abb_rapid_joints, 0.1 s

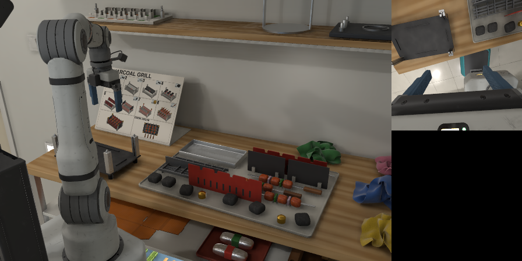R joints -39 -1 107 0 74 39, 370 252 1162, 0 0 -100, 0 -100 0, 110. Torso joints 480. Base. Camera -443 -771 1638, 71 56 -42, 61 -79 -3
MoveAbsJ [-39.2,-0.8,106.7,0.0,74.1,39.1], vmax, fine, tool0;
g_MoveTo 110.0;
Set_torso [480.0];
Set_base [0.0,0.0,0.0];

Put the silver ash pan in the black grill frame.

MoveAbsJ [-39.4,-1.1,106.9,-0.1,74.1,39.5], vmax, fine, tool0;
Set_base [17.1,0.5,-0.4];
